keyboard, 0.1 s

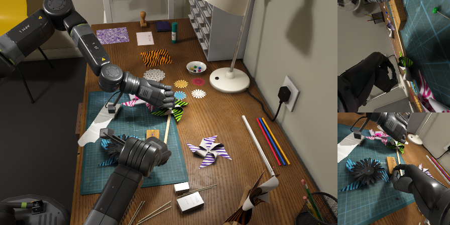R -69 684 531, -22 97 14, 49 -1 87, 0, tips 33 78 94, 29 111 121, 5 40 64, -10 37 59, -22 38 55. L 11 650 779, 69 47 55, -64 3 77, 0, tips 17 -39 107, 19 -52 108, 7 -45 65, -10 -42 57, -22 -42 52. Camera 1454, 0 68 74, 100 0 0

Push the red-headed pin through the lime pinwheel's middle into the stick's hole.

-
